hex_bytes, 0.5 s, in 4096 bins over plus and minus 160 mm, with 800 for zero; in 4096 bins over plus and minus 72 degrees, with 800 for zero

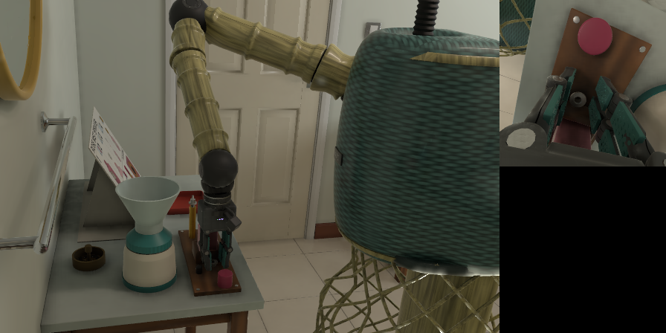R -46 631 1049, 0 100 1, -94 1 -33, 30. Camera 678, 2 35 94, 100 -6 0

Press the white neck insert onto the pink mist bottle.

8017F98688008007FFBA6
